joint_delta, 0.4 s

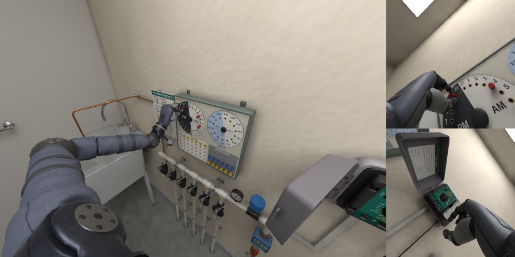R joints -49 29 11 133 43 23 -37, 384 -310 1083, 94 -13 -32, 35 32 88, 11, tips 15 28 125, 16 64 125, 6 44 75, -10 40 66, -21 39 60. L joints 35 87 -54 98 95 56 -12, 586 499 1297, 100 -1 0, 0 0 -100, 0, tips 15 -37 124, 16 -59 125, 7 -45 63, -10 -43 56, -22 -41 51. Torso joints 814. Base. Head 38 30. Camera 121 56 1550, 68 53 -51, 62 -78 0

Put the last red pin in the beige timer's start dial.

R502500499499500498500499t501500500i500500500m500500500r500500501l500501500 L507482506484492485500499t500501500i500499500m500500500r500500500l501501500 B500500500
